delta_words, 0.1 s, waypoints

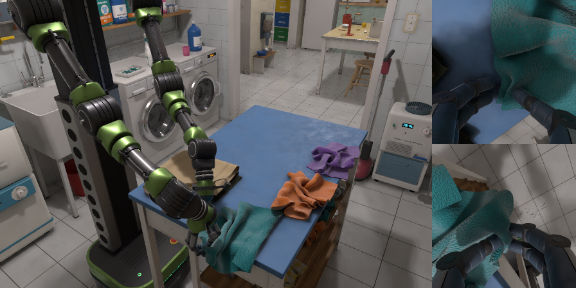R -59 736 648, 0 100 0, -86 0 -51, 1, tips 0 -8 141, 12 11 144, -12 10 144. L -56 761 812, 0 100 0, 10 0 -100, 24, tips 0 20 144, 12 -21 147, -12 -22 147. Base. Camera 1638, -2 51 86, 100 3 0

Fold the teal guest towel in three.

R right 0 cw 1 close 1t500521487i500481491m500482491 L down 4 away 1 tipaway 0 close 24t500486495i500513496m500514496 B499500500
